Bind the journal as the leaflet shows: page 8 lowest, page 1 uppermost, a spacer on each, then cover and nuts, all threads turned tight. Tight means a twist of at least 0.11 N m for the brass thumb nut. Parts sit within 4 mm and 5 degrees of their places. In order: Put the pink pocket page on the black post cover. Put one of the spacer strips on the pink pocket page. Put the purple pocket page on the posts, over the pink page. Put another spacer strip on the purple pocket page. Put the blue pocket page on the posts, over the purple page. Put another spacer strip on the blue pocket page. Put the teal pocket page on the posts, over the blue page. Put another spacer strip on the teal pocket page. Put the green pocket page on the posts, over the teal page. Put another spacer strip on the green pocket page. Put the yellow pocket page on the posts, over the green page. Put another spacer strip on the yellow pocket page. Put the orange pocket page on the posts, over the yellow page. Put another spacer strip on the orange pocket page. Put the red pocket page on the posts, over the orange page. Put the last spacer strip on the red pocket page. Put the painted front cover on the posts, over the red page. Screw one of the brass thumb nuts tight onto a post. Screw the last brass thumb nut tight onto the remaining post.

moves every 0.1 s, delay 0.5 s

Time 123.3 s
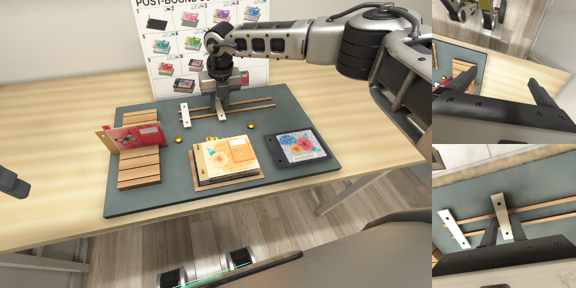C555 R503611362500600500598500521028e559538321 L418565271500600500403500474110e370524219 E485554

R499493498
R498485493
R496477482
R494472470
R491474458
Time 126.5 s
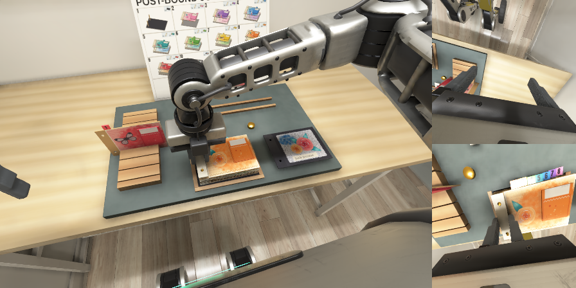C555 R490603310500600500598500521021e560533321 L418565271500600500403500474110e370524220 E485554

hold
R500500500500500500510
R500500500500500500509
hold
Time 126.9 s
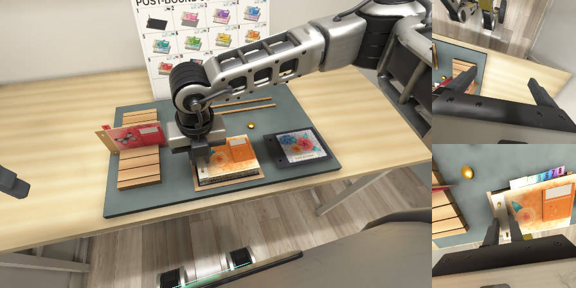C555 R490604310500600500598500521021e559533321 L418565271500600500403500474110e370524219 E485554

hold
R500499500500500501500
R499493500499497503500
R499487501499492505490
R497484503498484512500
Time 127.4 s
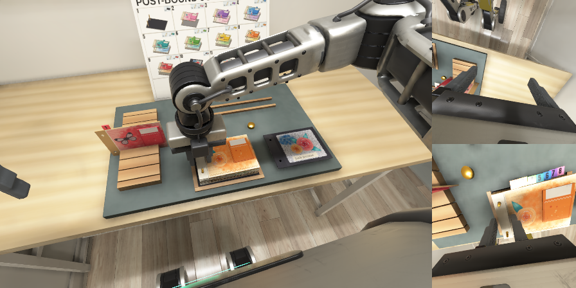C555 R490604310500600500598500521030e560533321 L418565271500600500403500474110e370524219 E485554

R495484506498476518500
R493487508499472522500
R491489510501470525500
R490490512504471526500
R490491515507472527500
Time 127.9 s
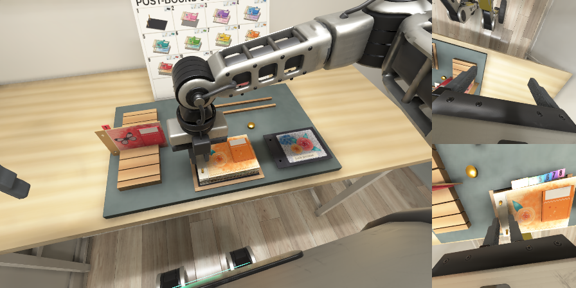C555 R490600310494600499596506529020e565532321 L418565271500600500403500474110e370524219 E485554

R489492515510474527500
R489493516512476528500
R488494516515478529500
R487495515518480529500
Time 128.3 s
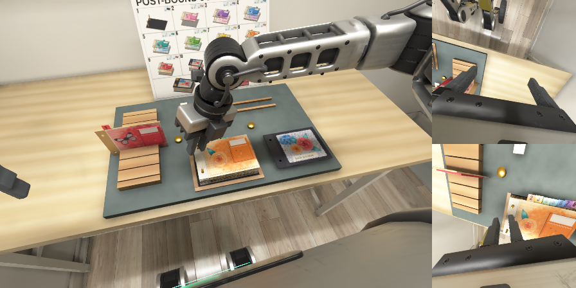C555 R486594314463592490569534564020e580536316 L418565271500600500403500474110e370524219 E485554

R486495514520482529500
R485496513521484528500
R484499510520488525500
R482502506517491521500
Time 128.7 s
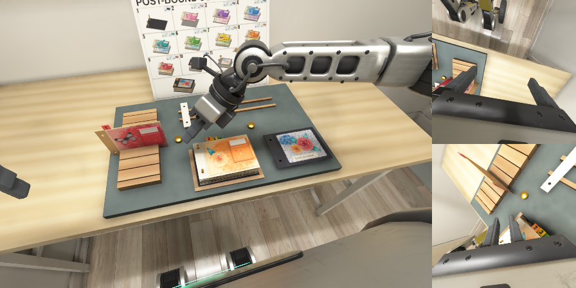C555 R482591321434573483524541588020e588545310 L418565271500600500403500474110e370524219 E485554

R485503502511495513500
R489502500505498505500
R495501500
R498501499
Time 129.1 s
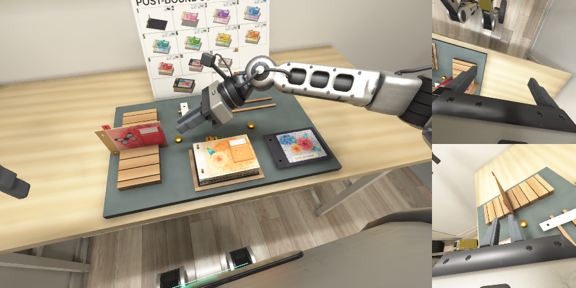C555 R476589327413546481487516598020e588559305 L418565271500600500403500474110e370524219 E485554

hold
hold
R494502499
R488505497
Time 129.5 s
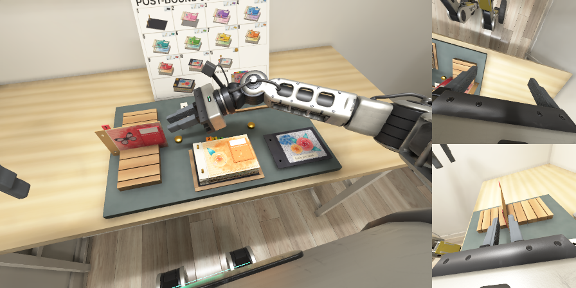C555 R470590328408534481480500598020e584565304 L418565271500600500403500474110e370524220 E485554

R482506496
R480507496
R482507497
R485505497
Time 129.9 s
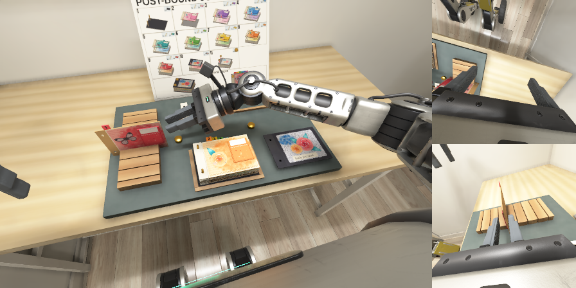C555 R469591327408534481480500598020e583566304 L418565271500600500403500474110e370524220 E485554

R492503498
R497501499500500500480
hold
hold
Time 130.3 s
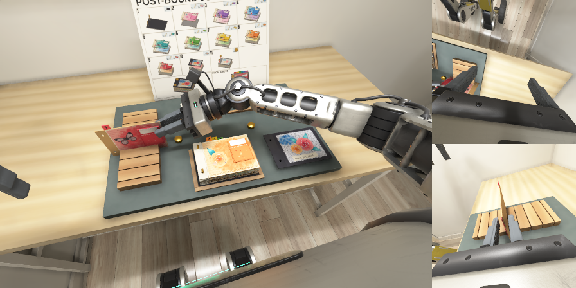C555 R461593326408534481480500598020e577568306 L418565271500600500403500474110e370524220 E485554

hold
R502498500
R508490502
R517481504
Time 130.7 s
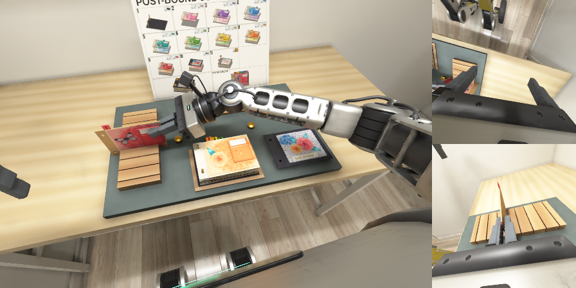C555 R459594325408534481480500598004e575568306 L418565271500600500403500474110e370524220 E485554

R530473506e527481499
R542470509
R550475511
R553483511
R554490511498500500500
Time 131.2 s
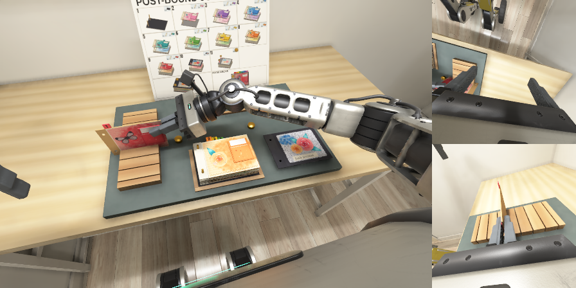C555 R461591326408534481480500598004e578566306 L418565271500600500403500474110e370524219 E485554

R551494510494500498500
R540498505484501495500
R528500500474503491500
R521501495467504489500
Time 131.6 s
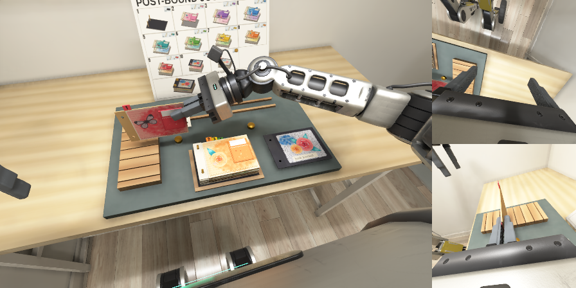C555 R480581330408534481480500598004e594558301 L418565271500600500403500474110e370525219 E485554

R519502492465504488500
R517504489464504488500
R515505487464504488500e503493500
R514507486464504488500
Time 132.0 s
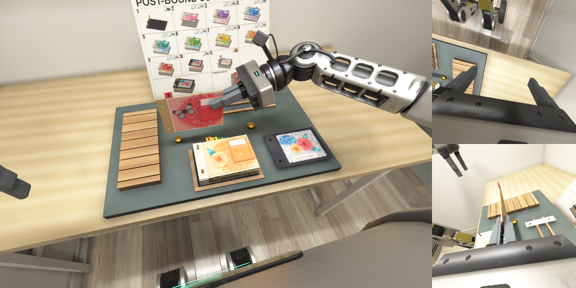C555 R499578333409536477482517597004e602553296 L418565271500600500403500474110e370524219 E485554

R514509487464504488500
R512512487464504488500
R509514489465504488500
R506518491472503490500
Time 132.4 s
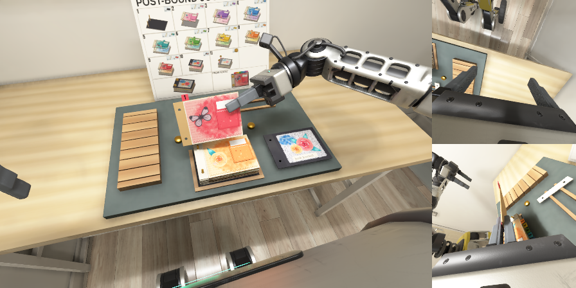C555 R507579329414535463495566575004e604550296 L418565271500600500403500474110e370524219 E485554

R504520494480502493500
R502516497489501496500
R500510499
R500504500
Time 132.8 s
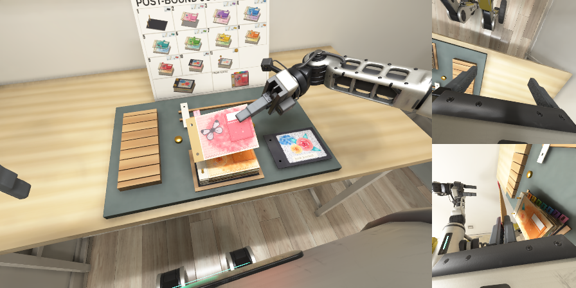C555 R513584323417527452513595530004e603551296 L418565271500600500403500474110e370524219 E485554

hold
R500500500
hold
hold
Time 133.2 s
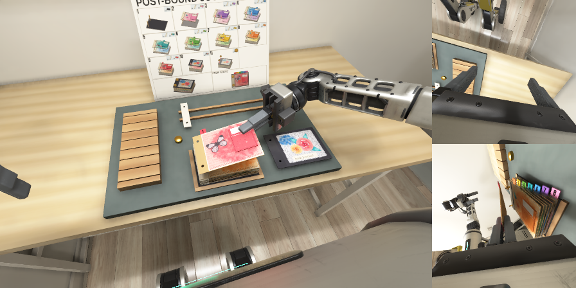C555 R514591321417521448522597504004e602554297 L418565271500600500403500474110e370524219 E485554

R500504500
R499508500501501500500
R499510500
R499509501
R500506500500500500500
R502503498
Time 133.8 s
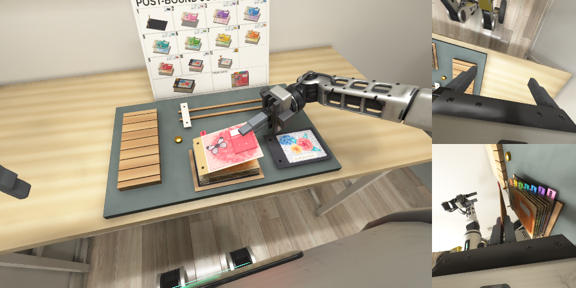C555 R514592321417521448522597505004e601554297 L418565271500600500403500474110e370524219 E485554

R502501499
R500501500
hold
R500500501
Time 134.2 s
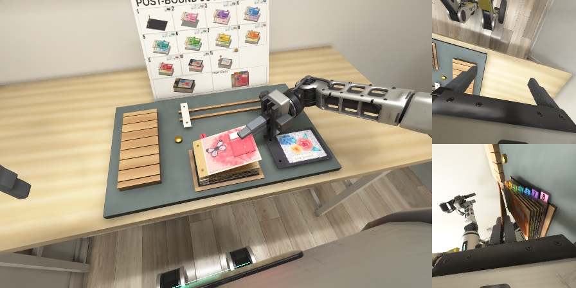C555 R514595321417521448522597505004e601556297 L418565271500600500403500474110e370524219 E485554

hold
hold
R500500500500500500527
hold
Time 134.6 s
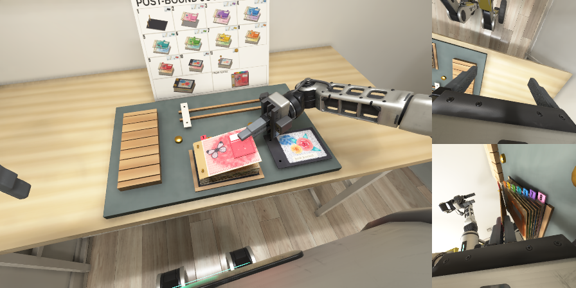C555 R514596321417521449522597505004e601556296 L418565271500600500403500474110e370524219 E485554

hold
hold
R501500501
R506499503
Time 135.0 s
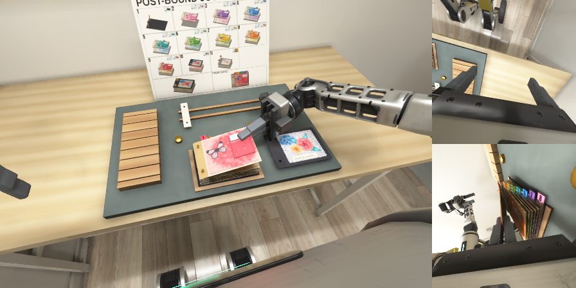C555 R514596321417522448522597505005e601556297 L418565271500600500403500474110e370524219 E485554

R513497507
R519496512501501498500
R520495516503501494497
R508495519507503485500
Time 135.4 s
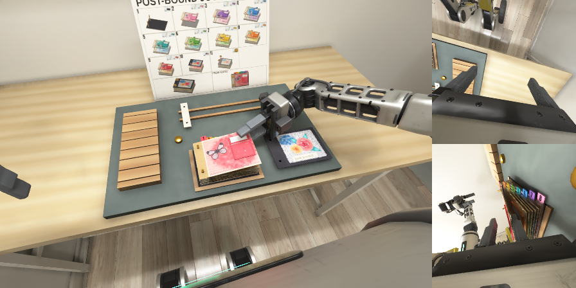C555 R514596321417522448522597505031e601556297 L418565271500600500403500474110e370524219 E485554

R492495520510504476500
R474496522512505471500e489476520
R462498525513506470500
R455500526514506472500
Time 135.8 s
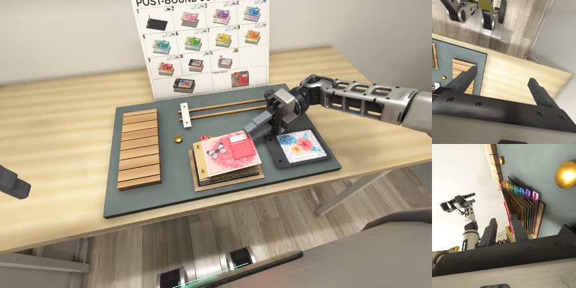C555 R520595325417524449524597506031e602554296 L418565271500600500403500474110e370524219 E485554

R453502526513505473500
R452504525512505474500
R453507525512506473500
R455510524513506472500
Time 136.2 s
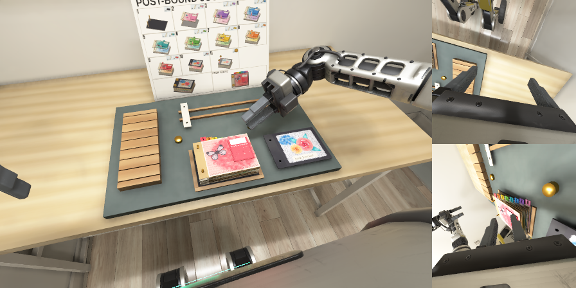C555 R515593334429559460557580517028e598544304 L418565271500600500403500474110e370524220 E485554

R459513523513506472500
R467517521511505475500
R477519517509504480500
R488516510506503489500
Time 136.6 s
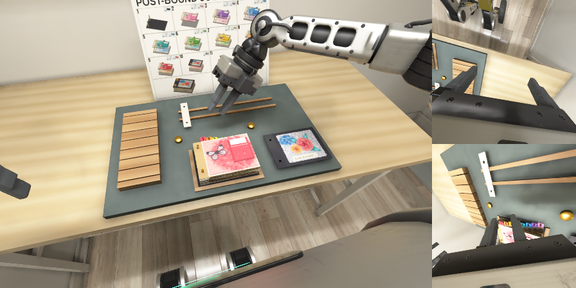C555 R494594345457588478585547524028e573536318 L418565271500600500403500474110e370524220 E485554

R496511503502501496500
R500507501
hold
hold
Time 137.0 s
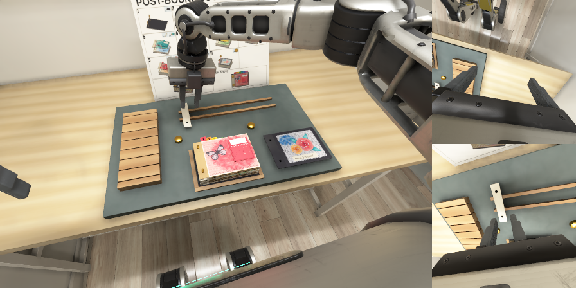C555 R478600355493600497597507522028e541532321 L418565271500600500403500474110e370524220 E485554

hold
R501507500
R501514500500501500500
R500517499
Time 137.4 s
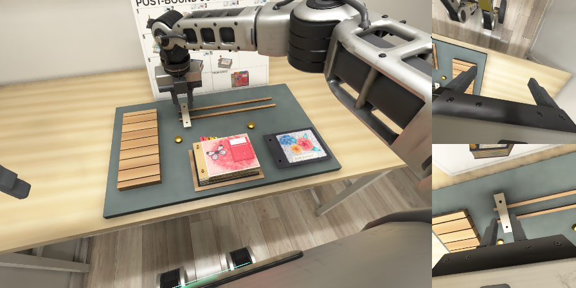C555 R476604357500600500598500521028e537534320 L418565271500600500403500474110e370524219 E485554

R500515499
R500509500
R501503500500500500472
R500500500
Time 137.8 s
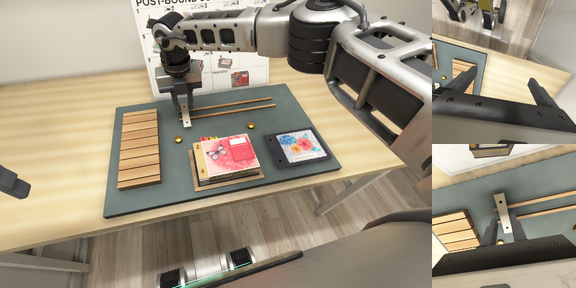C555 R476606357500600500598500521028e537535320 L418565271500600500403500474110e370524219 E485554

hold
R500500500
R500499499
R501492497
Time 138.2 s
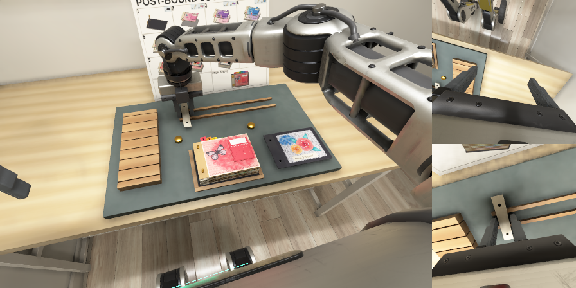C555 R476611356500600500598500520026e536538320 L418565271500600500403500474110e370524219 E485554

R503483493
R507474480
R510469465
R514473454
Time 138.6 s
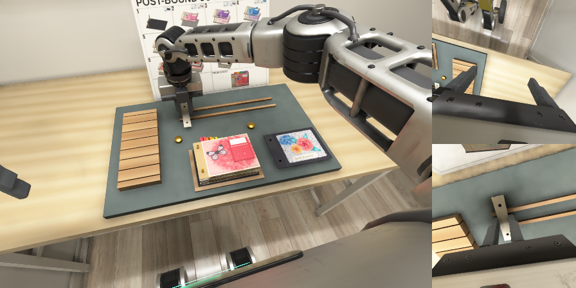C555 R476611356500600500598500520021e536538320 L418565271500600500403500474110e370524219 E485554

R516480447e530480502 Le500501500
R517488444
R517494443
R517502447
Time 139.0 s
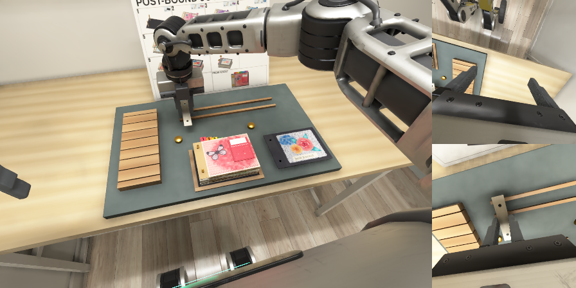C555 R479601348499600501598500520021e545531322 L418565271500600500403500474110e370524219 E485554

R514507454
R509509471
R504508486
hold
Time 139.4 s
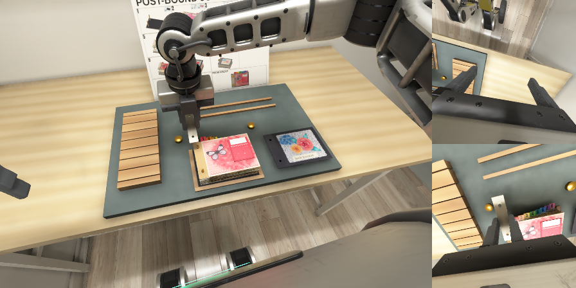C555 R486595325499600501598500520021e556524322 L418565271500600500403500474110e370525220 E485554

R500502499
hold
R500500500
hold
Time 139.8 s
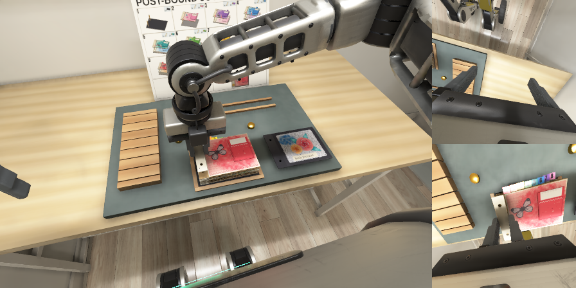C555 R490598311500600500598500520021e559525322 L418565271500600500403500474110e370525220 E485554

hold
R500505501
R500509501500499500500
R500510501
R499509500
R501506499
R502503499
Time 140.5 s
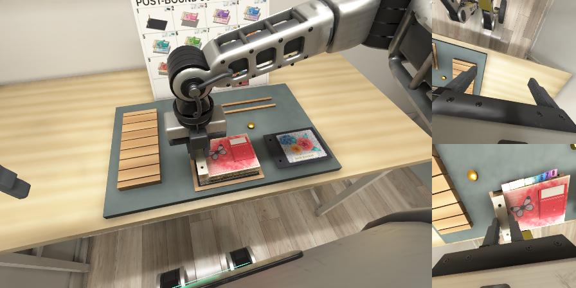C555 R490598311500600500598500520021e559526322 L418565271500600500403500474110e370525220 E485554

hold
R500501500
hold
hold
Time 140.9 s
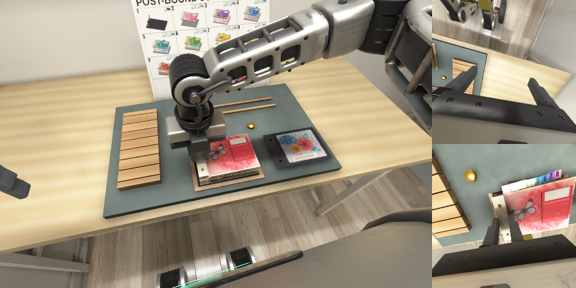C555 R490602311500600500598500521021e559528322 L418565271500600500403500474110e370525220 E485554

R499500500500500500510 L513504505499494498460
R500499501500500501509 L528507511498488496460
R505494502500501504500 L544511519497481493460e505498546
R511487503500502509490 L555514523497476492460e511497556
R523483505500503516500 L560514525496474491460
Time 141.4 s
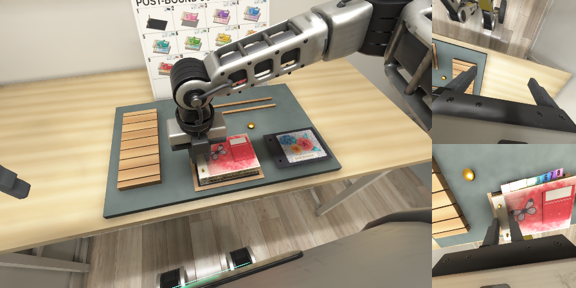C555 R490603311500600500598500521021e559528322 L418565271500600500403500474110e370525220 E485554

R535482507500504523500e583497473 L561513526496474491467
R543483507500504525500e592499457 L560512526497475491500
R546486506500504524500e587503443 L558512526497476492500
R550490507500504522500 L558513527497476491500
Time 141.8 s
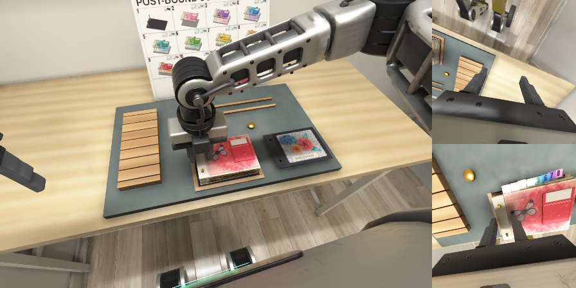C555 R492601311496600500598504520020e565527321 L433569277507600497411505454048e373524238 E485554

R553492508500504521500 L561514528497475491500
R555494509500504521500 L562514529497473491500
R556496509500503521500 L562514529497473491500
R557498509500503521500 L561515529497472490500
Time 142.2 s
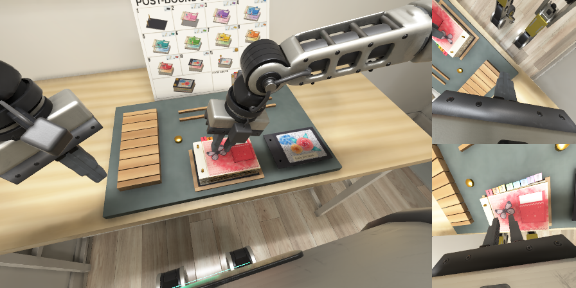C555 R507593314464593501592536515020e601527304 L458574288521598497435511425000e383526261 E485554

R557499509500503521500 L561516529497472490500
R556501508500503522500 L561517529497471490500
R555502507501503524500e503508480 L561519529497469489500e546517518
R553506507501504525500e500508498 L560522527497471490500
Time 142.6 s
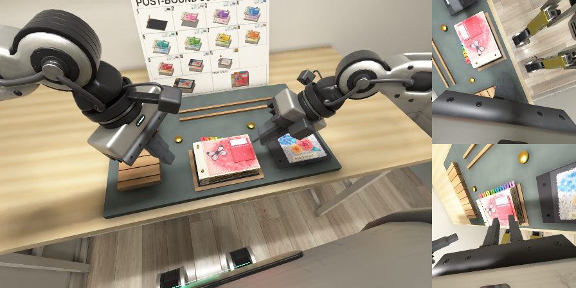C555 R529590317436577505577563509020e623530271 L484581299533594501469512406000e400532278 E485554

R551511507500504525500e497502522 L558524525497474491500
R545519507500503519500e493500538 L552527522498482493500
R535524507501503512500 L544528517500490496500
R520521504501501506500 L529522511
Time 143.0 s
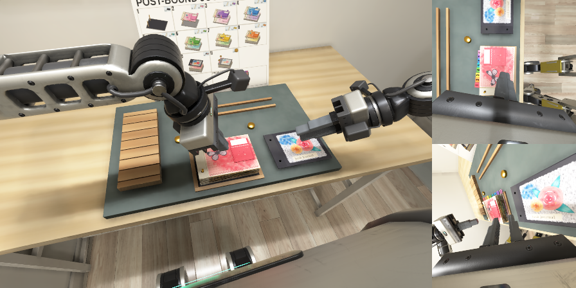C555 R554591320416553508553584505020e626530255 L511588311543589512512507401000e420539288 E485554

R507514502501500502500 L514514506
R500507501 L503507503
hold
R500501500 L499500500500500500500
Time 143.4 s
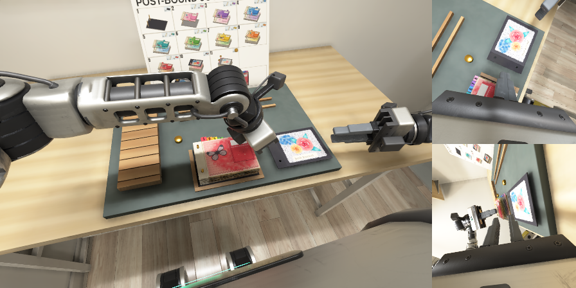C555 R575597323404524514525597504020e624532268 L534599320547585522543499410000e441548290 E485554

L499500500
hold
hold
R499500500 L500506500
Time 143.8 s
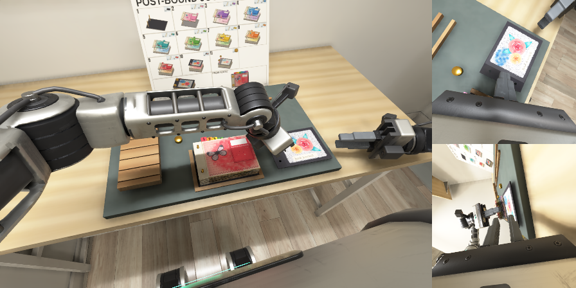C555 R579602324403520514521598505020e622533274 L541604322547585524545500411000e445550290 E485554

R499500500500501501500 L500511500
L500512500
L500510501
L500508500
R499501500 L500507500
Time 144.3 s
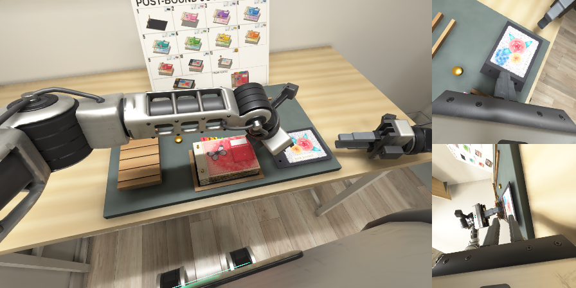C555 R579602324403521514521598505020e622533274 L540605322547585524545500411000e445551290 E485554

R493503501
R486504502
R481505503 L500502500
R479506503e498503502
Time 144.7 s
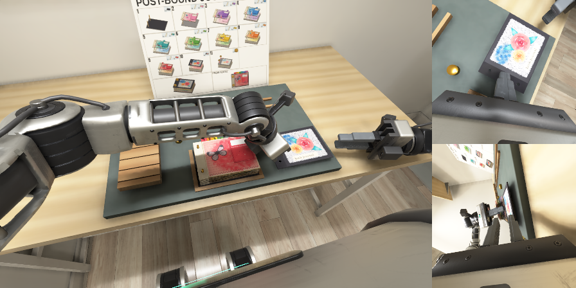C555 R579602324403520515521598504020e622533274 L540610323547585524545500411000e446553289 E485554

R480506503e498504501
R484505502e498504503
R491503501e499502502
R497501501500500500480
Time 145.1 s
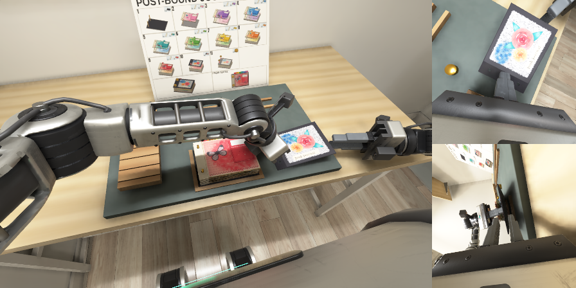C555 R573604324403520515521598504020e621534275 L540610323548585524545500411000e446553289 E485554

hold
hold
hold
L500501500
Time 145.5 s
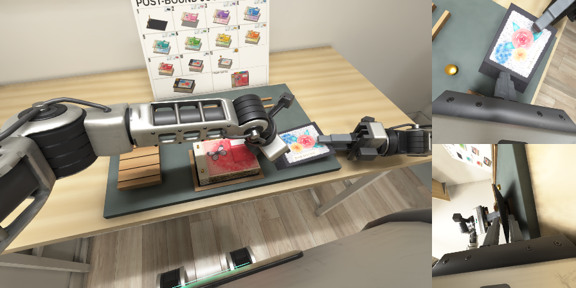C555 R567606325403520515521598504020e621535276 L540610323548585524545500411000e446553289 E485554

L499495500
L496486499500500501500
L485472495499500503500
R499498500 L472463490497500505500
R494489499 L458461484496500507500
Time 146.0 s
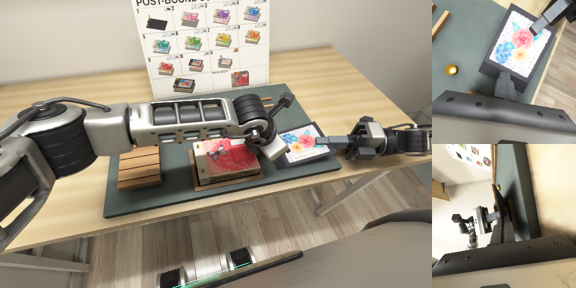C555 R566606325403520515521598504002e621535276 L540610323548585524545500411000e446553289 E485554

R487478497 L448463479496500508500
R473471493500500501500 L442467476496500508500
R459469490500500502500 L439472475495500508500
R449475489 L438475474495500508500
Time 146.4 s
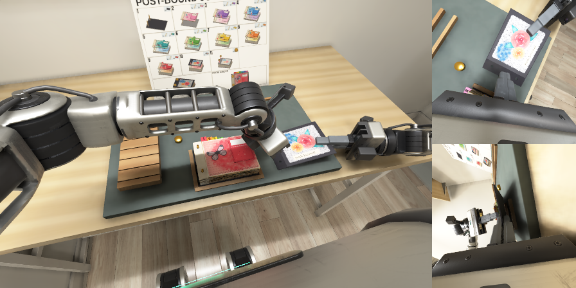C555 R566605325403520515521598504002e621535276 L534599320544587522545500411000e440547291 E485554

R445483487499500501500 L438477473496500508500
R443491486499500502500 L437479472496501507500e452479474
R443497486 L436481472496501507500
R446503488 L436483472496500507500
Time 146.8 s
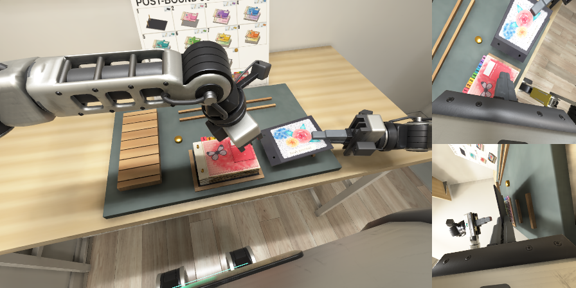C555 R555594323403519515520598504002e624531268 L510585311534592517545500411000e420536289 E485554

R454506490500500501500 L436484472496500507500
R470507493 L436485471496500507500
R486506496 L435487471496500507500
R496504499 L435488471496500507500
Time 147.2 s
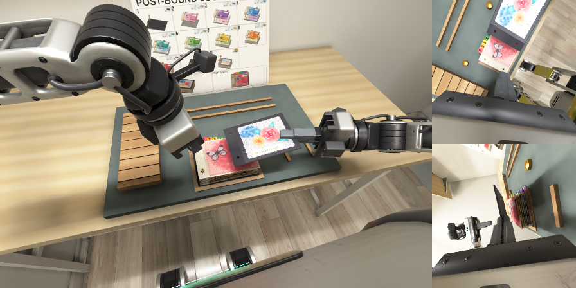C555 R531590317403517515518598503002e622532272 L483576299524596513545500411000e399529278 E485554

L435490471495500508500
L435492471495500508500
L437493472496500508500
L448495476496500506500
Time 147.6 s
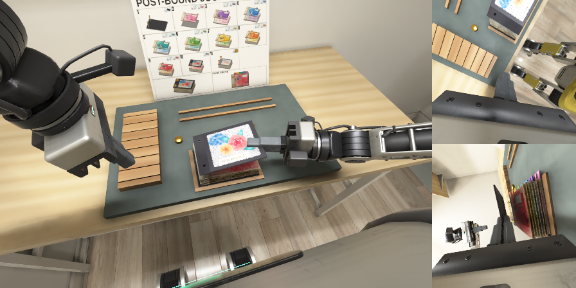C555 R517593314402516515517599503002e619537280 L456570288515599508545501411000e381525257 E485554

L463497483497500505500
L480499491
L493500497
hold
